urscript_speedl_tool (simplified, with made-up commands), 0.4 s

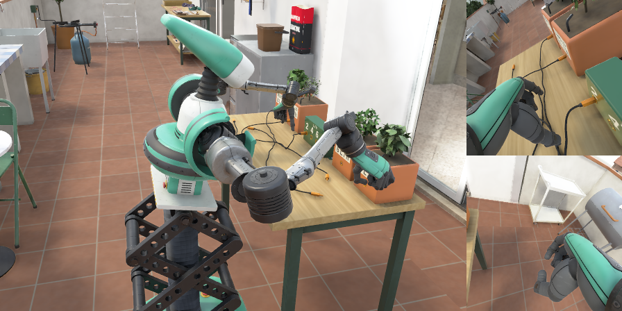R 397 566 1025, 7 98 20, 94 0 -35, 12, tips 17 28 106, 17 66 108, 7 44 74, -10 40 66, -21 39 59. L 257 661 1780, 14 99 6, 35 0 -94, 59, tips 15 3 125, 15 -97 126, 7 -44 75, -10 -40 66, -21 -39 60. Base. Camera 758, 1 42 91, 100 -1 0

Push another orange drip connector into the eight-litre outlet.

right: speedl(in_tool([0.000, 0.000, 0.000, 0.00, 0.00, 0.00]), a=5)
right: rq_move(223)
right: set_thumb([0.000, 0.000, 0.000])
right: set_index([0.000, 0.000, 0.000])
right: set_middle([0.000, 0.000, 0.000])
right: set_ring([0.000, 0.000, 0.000])
right: set_little([0.000, 0.000, 0.000])
left: speedl(in_tool([-0.047, 0.134, -0.020, -0.14, 0.00, 0.66]), a=5)
left: rq_move(99)
left: set_thumb([0.000, 0.000, 0.000])
left: set_index([0.000, 0.000, 0.000])
left: set_middle([0.000, 0.000, 0.000])
left: set_ring([0.000, 0.000, 0.000])
left: set_little([0.000, 0.000, 0.000])
set_base([0.000, 0.000, 0.000])
